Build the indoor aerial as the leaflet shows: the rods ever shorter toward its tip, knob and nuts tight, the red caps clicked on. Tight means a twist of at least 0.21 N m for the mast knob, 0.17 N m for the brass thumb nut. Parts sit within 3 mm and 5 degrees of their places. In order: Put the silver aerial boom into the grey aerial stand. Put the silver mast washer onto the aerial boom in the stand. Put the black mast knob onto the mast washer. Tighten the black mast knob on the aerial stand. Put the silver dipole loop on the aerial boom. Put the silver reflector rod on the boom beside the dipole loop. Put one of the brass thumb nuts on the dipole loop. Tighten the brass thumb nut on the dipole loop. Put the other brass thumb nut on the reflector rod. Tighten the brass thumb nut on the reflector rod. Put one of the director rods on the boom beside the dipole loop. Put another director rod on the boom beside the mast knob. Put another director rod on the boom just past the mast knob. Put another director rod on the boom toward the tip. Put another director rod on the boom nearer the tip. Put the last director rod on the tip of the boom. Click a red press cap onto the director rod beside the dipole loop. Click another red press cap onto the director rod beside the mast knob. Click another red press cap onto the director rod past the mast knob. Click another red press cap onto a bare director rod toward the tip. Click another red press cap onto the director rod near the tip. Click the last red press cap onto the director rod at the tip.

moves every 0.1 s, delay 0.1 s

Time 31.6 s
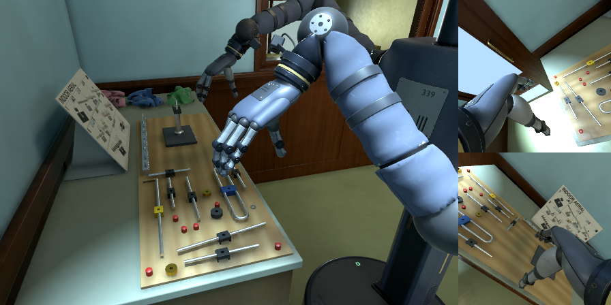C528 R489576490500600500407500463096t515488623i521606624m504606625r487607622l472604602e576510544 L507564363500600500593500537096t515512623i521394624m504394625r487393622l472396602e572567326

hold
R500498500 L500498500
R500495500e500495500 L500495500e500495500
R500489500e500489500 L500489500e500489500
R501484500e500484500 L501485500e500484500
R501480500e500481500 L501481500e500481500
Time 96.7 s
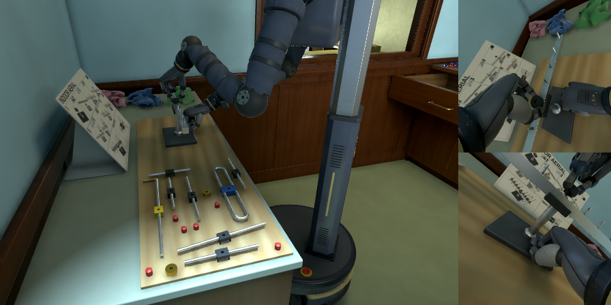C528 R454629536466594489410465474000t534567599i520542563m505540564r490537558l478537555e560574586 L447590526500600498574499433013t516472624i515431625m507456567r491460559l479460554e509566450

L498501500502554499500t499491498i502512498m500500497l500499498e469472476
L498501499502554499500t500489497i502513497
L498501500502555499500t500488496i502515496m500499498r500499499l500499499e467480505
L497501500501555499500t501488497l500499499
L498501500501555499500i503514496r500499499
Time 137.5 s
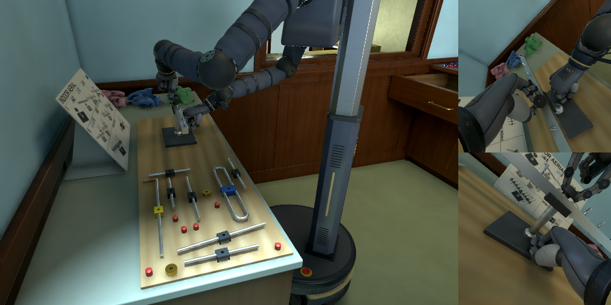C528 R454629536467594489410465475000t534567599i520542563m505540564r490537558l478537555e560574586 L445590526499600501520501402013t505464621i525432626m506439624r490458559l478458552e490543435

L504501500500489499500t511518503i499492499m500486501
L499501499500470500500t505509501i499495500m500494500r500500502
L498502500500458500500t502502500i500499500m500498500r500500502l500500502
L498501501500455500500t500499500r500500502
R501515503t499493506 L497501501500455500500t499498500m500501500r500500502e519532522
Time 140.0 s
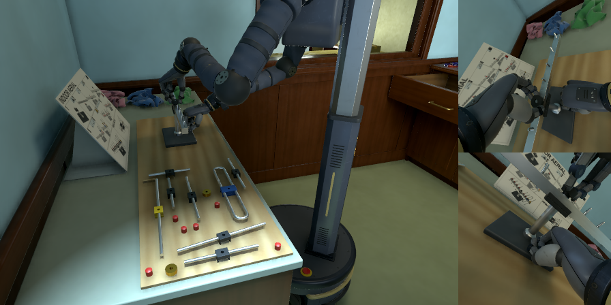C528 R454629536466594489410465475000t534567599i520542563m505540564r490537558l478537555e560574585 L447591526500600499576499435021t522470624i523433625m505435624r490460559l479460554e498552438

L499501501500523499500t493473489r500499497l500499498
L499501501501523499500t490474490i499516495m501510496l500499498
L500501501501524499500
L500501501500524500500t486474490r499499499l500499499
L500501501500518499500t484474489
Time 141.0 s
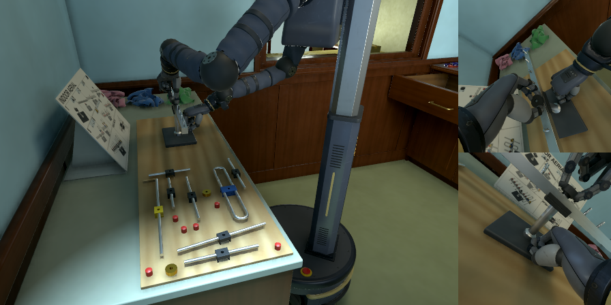C528 R454629536466594489410465474000t534567599i520542563m505540564r490537558l478537555e560574585 L446591525500600499536499407021t517470624i525433625m504436624r490457556l478458551e492544433

hold
Rt499493507 Lt490475490m502510496
hold
L499501501t495486496i498508498m501506498
L500501502500502499500t501498500i500501500m499501500
L501501502t501501500i500499500m499499500
Lt501502500i500497500m500497500
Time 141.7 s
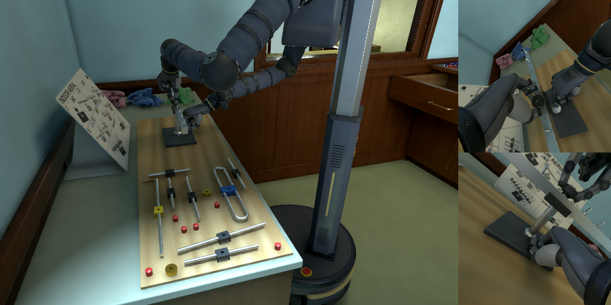C528 R454629536466594489410465475000t534567599i520542563m505540564r490537558l478537555e560574585 L446590525500600499536499407024t516472624i525432626m504436625r490457556l478458551e492544434

L500500501t500503500i500496500m500496500
L499495501t500507500i500493500m501493500r500501502l500501502
Rt499492506 L498490500t499507500i499496500m501492500r500502504
L497486499m502495500r500501503l501502505
L497486499r500501506l501501503
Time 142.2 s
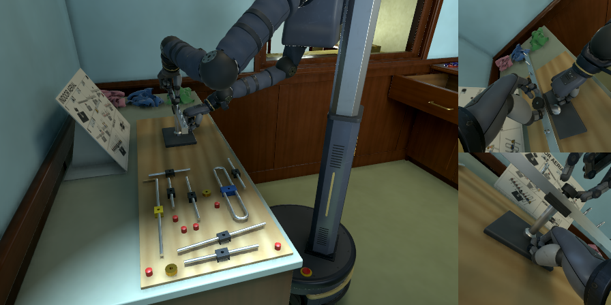C528 R454629536466593489410465475000t534568599i520542563m505540564r490537558l478537555e560574585 L447587526500600499535499406039t516479624i525425626m505426625r490459559l478460553e491542433

L498488500t499501500
L498492500r500500504l500500502
Lr500500502
Lr500500502l500500502
Rt499492507
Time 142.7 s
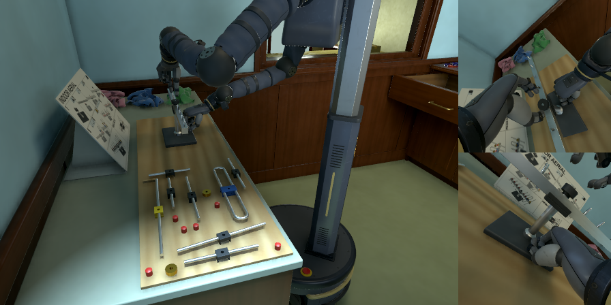C528 R454629536466594489410465475000t534567599i520542563m505540564r490537558l478537555e559574585 L447582526500600499535499406041t515481624i524425626m506425625r490459565l478461558e490541433

Ll501500502
Lt500501500i500499500
Lt500507501i498492501m500509495
Lt500517501i496482501m499521482
Lt500523500i493475499m500529463
Lt500524498m501520458
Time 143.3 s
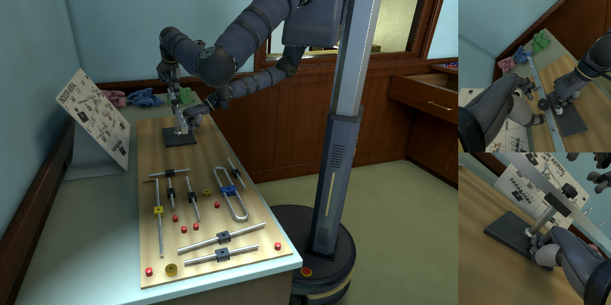C528 R454629536466593489410465475000t534567599i520542563m505540564r490537558l478537554e559574585 L447582526500600499535499406054t515497625i520407627m505448605r490459566l479461559e490541433

Li495488497m501509474
Lm500502490
Lm500500495
hold
Le502505502
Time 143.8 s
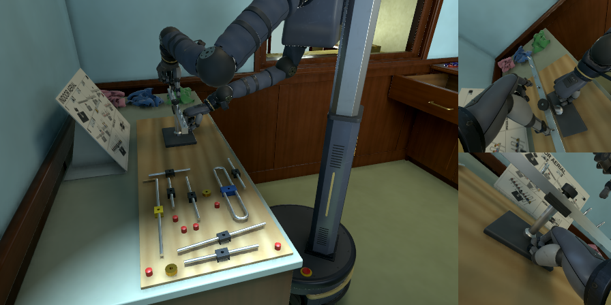C528 R454629536466593489410465475000t534567599i520542563m505540564r490537558l478537555e559574585 L447582526500600499535499406072t515512623i515395624m506456575r490459566l479461559e490541433

Le508516508
Le513524513
Le515526516
Le515526519
Le515526521
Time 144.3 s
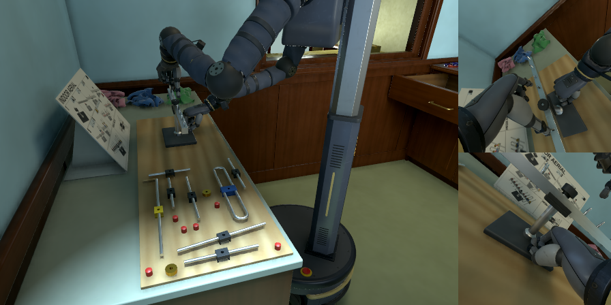C528 R454629536466594489410465475000t534567599i520542563m505540564r490537558l478537555e559573585 L447582526500600499535499406072t515512623i515395624m506456575r490459566l479461559e496553440

Le514523522
hold
hold
L498500499t500497501i500501500
L501493496500499500500t500487501i500509501e501500498
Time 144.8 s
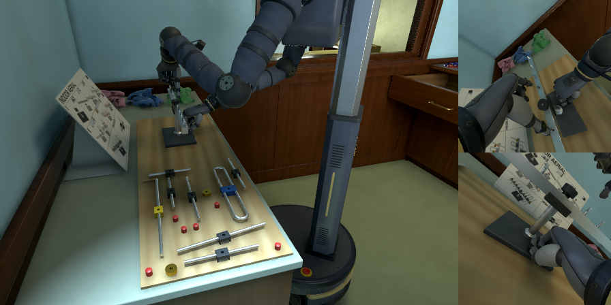C528 R454629536466593489410465475000t534567599i520542563m505540564r490537558l478537555e559573585 L447582526500600499535499406071t515512623i515395624m506456575r490459566l479461559e500559445

L505487490500496500500t500484501i500512501e505499493
L514496479500490500500i500515501e521500480
L523510468500484500500t500489500i500514501e539501469
L528516463500482499500t500496500i500506500e550501467
L529517462500482499500t501485499i501514499m500500498r500500498l500500499e555499471
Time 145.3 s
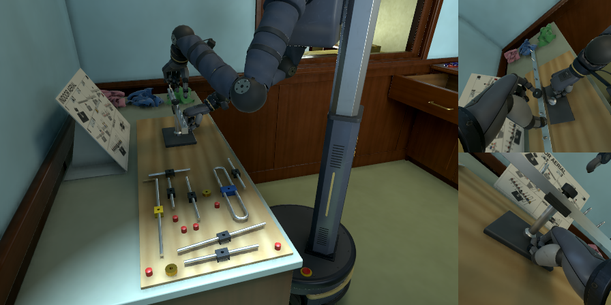C528 R454629536466594489410465475000t534567599i520542563m505540564r490537558l478537555e559574585 L459582510500600500557500418041t515492624i515416626m506456574r490459566l479461559e516559433

L528517463500481500500t500496500i500503500m500501500r500500501l500500501
L527517463499481500500t500488499i500511499m500500499r500500499l500500499
L527517462499482499500t499503500i499497500m500500501r500500501l500500501
Rt498491507 L526518461500482499500
L523518460500481500500
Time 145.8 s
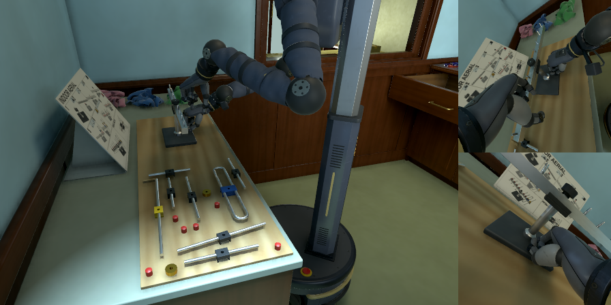C528 R454629536466594489410465475000t534567599i520542563m505540564r490537558l478537555e559574585 L474590492500600500580500440032t515486624i515421625m506456574r490459566l478461559e550555424

L522518460499481500500
L520518459499481500500
Rt499492507 L518518457499482500500
L517519456499482499500
L515518456500481499500
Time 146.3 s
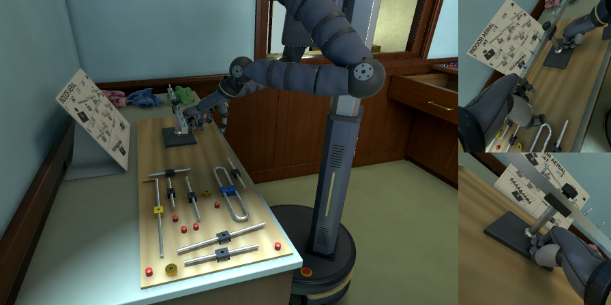C528 R454629536466593489410465475000t534567599i520542563m505540564r490537558l478537555e559574585 L487600465500600500597500476035t515488624i515419625m506456574r490459566l478461560e581545429

L512518455500481500500
L511518455500481500500
L510518455499482500500
L509518455499482500500
L509518455500481500500
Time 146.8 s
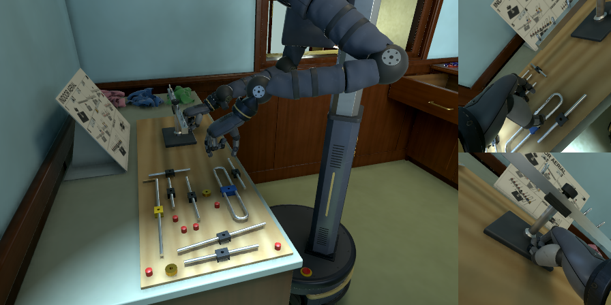C528 R454629536466593489410465475000t534567599i520542563m505540564r490537558l478537555e559574585 L494610440500600500599500512035t515488624i515419625m506456574r490459566l478461560e594541438

L508518458500482500500
L506518469499489500500
L503517481499495499500
L500511491
hold
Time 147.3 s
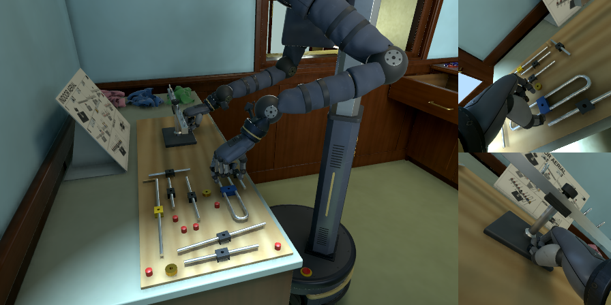C528 R454629536466594489410465475000t534567599i520542563m505540564r490537558l478537555e559574585 L497617428500600500596500526035t515488624i515419625m506456574r490459566l478461560e595542441

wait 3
L498500500500500500500
Rt499493507
L498500500
hold
Rt499492507
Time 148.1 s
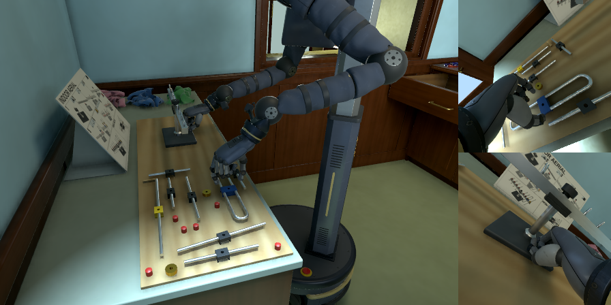C528 R454629536466593489410465475000t534567599i520542563m505540564r490537558l478537554e559574585 L497617428500600500596500526035t515488624i515419625m506456574r490459566l478461560e595542441

hold
L498502500
L498510500500501500500
L498517500500502500500
L499519500
L499516499t500495500i500504500
L498510500t500494500i500505500
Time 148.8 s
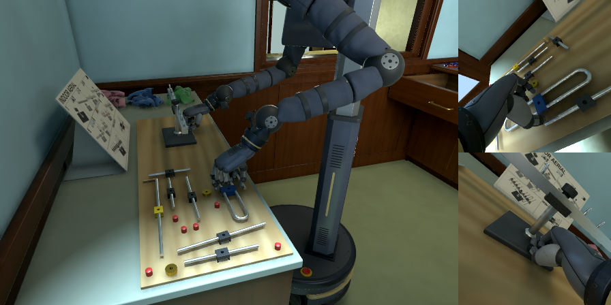C528 R454629536466593489410465475000t534567599i520542563m505540564r490537558l478537555e560574585 L497624428500600500597500525034t515487624i515420625m506456574r490459566l478461560e593544441

Li500505500
Lt500496500i500505500
Lt500497500i500505500
Lt500501500i500505500
Lt501497500m500500499l501500499
Lt501490499i501509499m500500497r500500497l501500498
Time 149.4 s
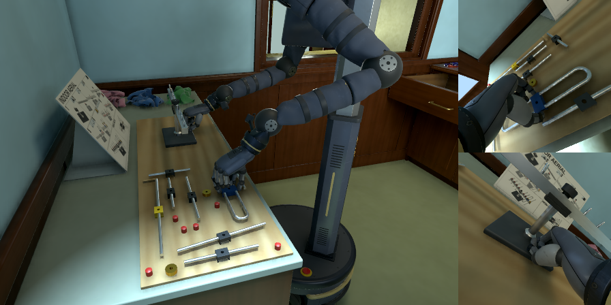C528 R454629536466593489410465475000t534567599i520542563m505540564r490537558l478537555e559574585 L497625428500600500597500525026t515483624i515427626m506456574r490459566l479461559e593545441

Lt502484497i502512497l501500497
L498499500t501485497m500500497r500500497
L497490502t501484497i502515497m500500497r500500497l501500498
L496479505500501499500m500500497l501500498
Rt499491507 L491472516500506499500m500500497r500500497l500500498
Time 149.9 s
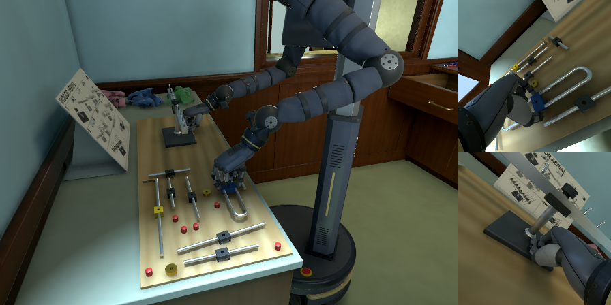C528 R454629536466593489410465475000t534567599i520542563m505540564r490537558l478537555e560574585 L496618430500600500597500523024t515480624i516427625m506456569r490460561l479461555e594543441

L486468527500511500500m500500497l500500498
L483467533500514500500m500500497r500499497l500500498
L482467535500515499500
L482468536501515499500m500500497r500499497l500499498e487504489
L481469537501514500500e485512495
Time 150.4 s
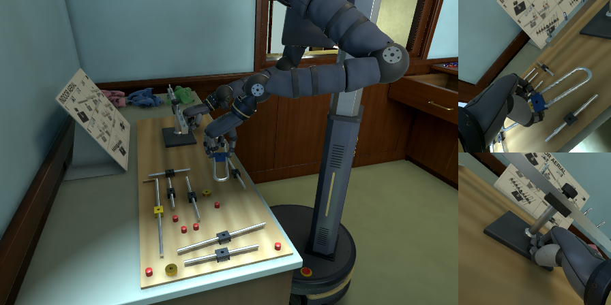C528 R454629536466593489410465475000t534567599i520542563m505540564r490537558l478537555e559574585 L488599449500600500600500497024t515480624i516427625m506456564r490459557l479460552e590541433

L480471539501514500500e477512490
L480474540500515499500m500499499r500499499l500499499
L479478541500515500500
L478481543501514500500
L478484544501514499500
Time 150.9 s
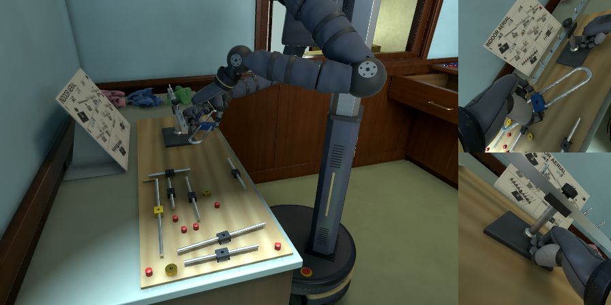C528 R454629536466593489410465475000t534567599i520542563m505540564r490537558l478537555e559573585 L478586472500600500595500469024t515480624i516427625m506455563r490458556l478459551e572549427

L478487545500514499500
L477490546500514500500
L477492546501514500500
L477494546501514500500
L477496547501515500500
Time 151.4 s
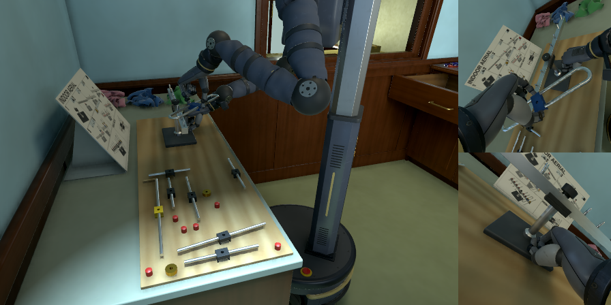C528 R454629536466593489410465475000t534567599i520542563m505540564r490537558l478537555e559573585 L467581495500600500585500447024t515480624i516427625m506455563r490458556l478459551e540558427

L476497547501515499500
L476498547501514499500e451513529
L477500548501514500500
L477501548501514500500
L477501548501514500500
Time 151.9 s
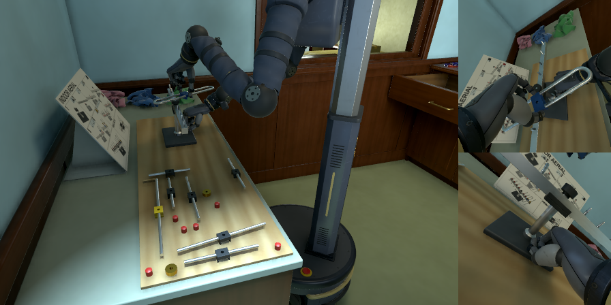C528 R454629536466593489410465475000t534567599i520542563m505540564r490537558l478537555e559574585 L456580521500600499567499426024t515480624i516427625m506455563r490458556l478459551e512564443

L477501548501514500500
L477501548501514500500
L477501548502515500500
L477501548502515500500
L477502547501514500500
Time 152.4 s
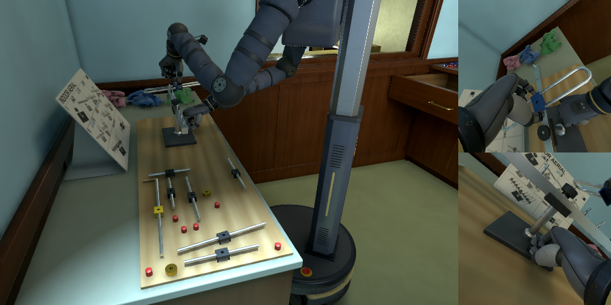C528 R454629536466593489410465475000t534567599i520542563m505540564r490537558l478537555e559574585 L444580547500600500544500410024t515480624i516427625m506455563r490458556l478459551e493562464

Rt499491508 L478504546501514500500
Rt499492507 L480506543501513500500
L485511530501508500500
L491515517
L496511507
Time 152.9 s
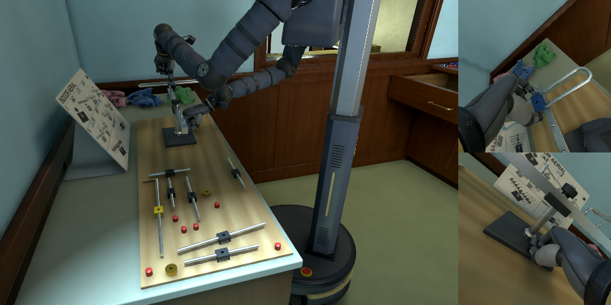C528 R454629536466593489410465475000t534567599i520542563m505540564r490537558l478537555e560574585 L436584566500600499527499404024t515480624i516427625m506455563r490458556l478459551e485557481

hold
L498502500
hold
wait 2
L497502500501500499500
L496504499501499498500
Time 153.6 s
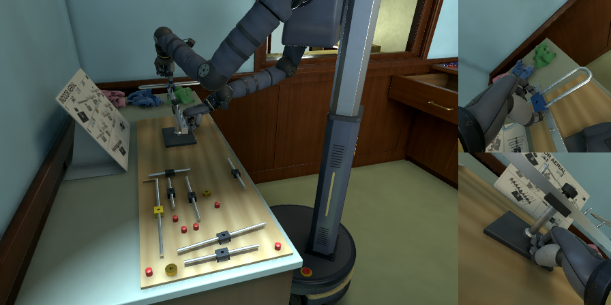C528 R454629536466593489410465475000t534567599i520542563m505540564r490537558l478537555e559573585 L435585566500600501527501404024t515480624i516427625m506455563r490458556l478459551e485557481

L496505499
L497505500
L497504500500500499500
L498504499
L498503499t502485498i501515497r499499499
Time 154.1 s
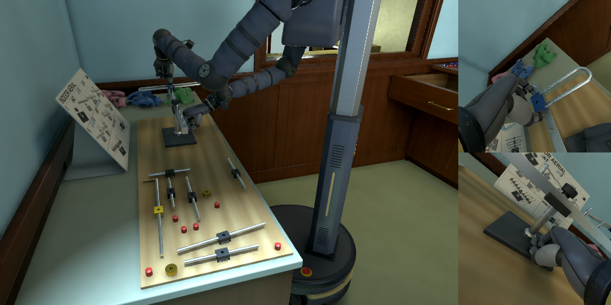C528 R454629536466593489410465475000t534567599i520542563m505540564r490537558l478537555e559573585 L435586566502600501528500404024t515480624i516427625m506455563r490458556l478459551e485558482

L498504500
L497505500
L498506500
L498506500
L498507500
